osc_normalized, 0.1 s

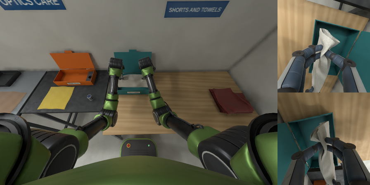R 659 -47 224, 5 0 -100, -100 8 -5, 3, tips 0 -9 143, 12 10 145, -12 11 144. L 656 155 222, 5 0 -100, 99 14 5, 1, tips 0 9 142, 12 -10 145, -12 -9 145. Base. Head 0 58. Camera 105 1 853, 53 0 -85, 0 -100 0

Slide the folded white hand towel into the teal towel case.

[-0.006, -0.003, -0.072, 0.000, 0.000, 0.000, 1.00, 0.000, 0.000, 0.000, 0.000, 0.000, 0.000, 0.000, 0.000, 0.000, -0.006, 0.000, -0.072, 0.000, 0.000, 0.000, 1.00, 0.000, 0.000, 0.000, 0.000, 0.000, 0.000, 0.000, 0.000, 0.000, 0.000, 0.000, 0.000, 0.000, 0.000]
